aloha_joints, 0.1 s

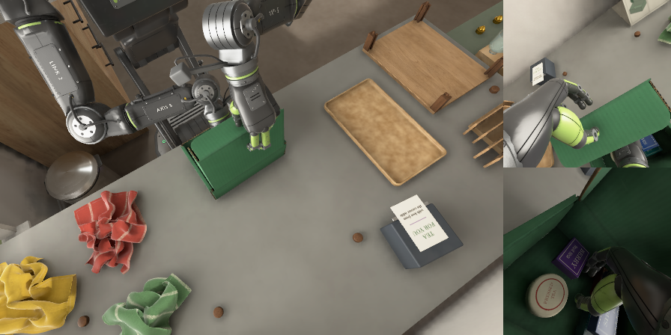R joints 44 14 -72 96 9 -88 63, 475 -4 18, 3 -13 -99, 100 8 2, 40, tips 15 21 124, 23 76 125, 6 77 125, -10 41 65, -21 39 58. L joints 73 12 -59 86 49 -100 61, 533 4 229, -22 -8 -97, -98 -1 22, 41, tips 15 -20 124, 24 -75 125, 6 -76 125, -10 -40 66, -22 -39 59. Torso joints 409. Base. Camera 807 -129 741, -36 17 -92, 56 83 -6
[1.276, 0.212, -1.035, 1.506, 0.856, -1.748, 1.070, 0.42, 0.015, -0.020, 0.124, 0.024, -0.075, 0.125, 0.006, -0.076, 0.125, -0.010, -0.040, 0.066, -0.022, -0.039, 0.059, 0.772, 0.238, -1.255, 1.677, 0.150, -1.535, 1.097, 0.42, 0.015, 0.021, 0.124, 0.023, 0.076, 0.125, 0.006, 0.077, 0.125, -0.010, 0.041, 0.065, -0.021, 0.039, 0.058, 0.409, 0.000, 0.000, 0.000]

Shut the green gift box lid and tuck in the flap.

[1.282, 0.222, -1.065, 1.494, 0.891, -1.731, 1.080, 0.24, 0.016, -0.031, 0.122, 0.023, -0.071, 0.124, 0.006, -0.072, 0.124, -0.010, -0.040, 0.062, -0.021, -0.039, 0.058, 0.761, 0.237, -1.263, 1.650, 0.162, -1.527, 1.090, 0.48, 0.015, 0.016, 0.124, 0.023, 0.076, 0.126, 0.006, 0.077, 0.125, -0.010, 0.041, 0.064, -0.021, 0.039, 0.058, 0.410, 0.000, 0.000, 0.000]
